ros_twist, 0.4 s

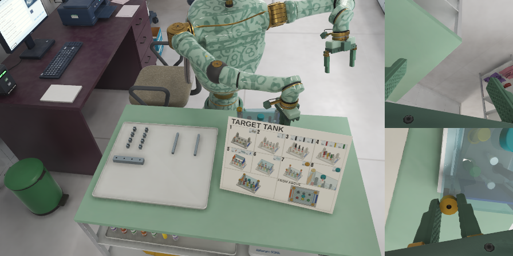R 565 60 115, 0 1 -100, -100 -4 0, 22. L 428 378 231, 38 0 -92, 0 100 0, 110. Base. Camera 1312 -477 1056, -67 13 -73, 28 96 -8

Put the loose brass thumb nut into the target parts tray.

right_twist: {linear: {x: 0.001, y: -0.001, z: 0.000}, angular: {x: -0.01, y: 0.00, z: 2.03}}
right_gripper: {position: 0.000}
left_twist: {linear: {x: 0.000, y: 0.000, z: 0.000}, angular: {x: 0.00, y: 0.00, z: 0.00}}
left_gripper: {position: 0.110}
cmd_vel: {linear: {x: 0.000, y: 0.000}, angular: {z: 0.000}}
